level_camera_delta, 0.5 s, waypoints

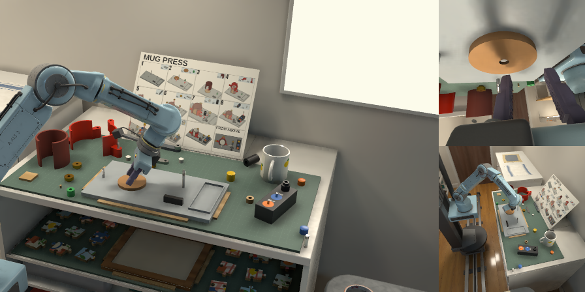R -209 838 1420, -50 86 -4, 11 2 -99, 39. Base. Camera 1762, 2 46 89, 100 -5 0

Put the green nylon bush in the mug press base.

R380495474512450460493
